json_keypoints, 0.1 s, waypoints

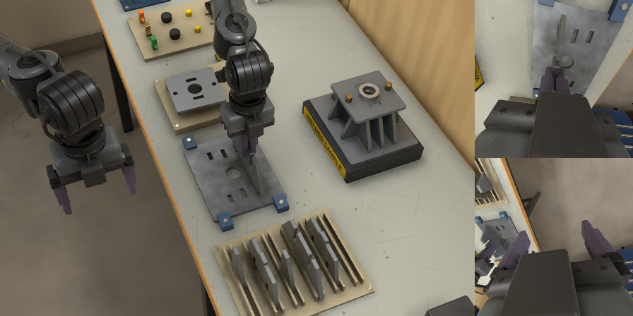R 355 -102 246, 0 0 -100, 0 -100 0, 94. L 220 208 73, 0 0 -100, -1 -100 0, 8. Base. Camera 990 -113 1070, -59 23 -78, 37 93 -1
{"right": {"points": [355.3, -102.4, 366.1, 355.3, -45.4, 246.1, 355.3, -159.4, 246.1]}, "left": {"points": [220.2, 208.0, 192.6, 220.1, 193.7, 72.7, 220.2, 221.4, 72.6]}, "base": [0.0, 0.0, 0.000]}

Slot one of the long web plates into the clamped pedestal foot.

{"right": {"points": [355.5, -102.3, 366.1, 355.5, -45.3, 246.1, 355.5, -159.3, 246.1]}, "left": {"points": [220.5, 208.6, 186.9, 220.5, 198.6, 66.9, 220.5, 218.6, 66.9]}, "base": [0.1, 0.1, 0.000]}
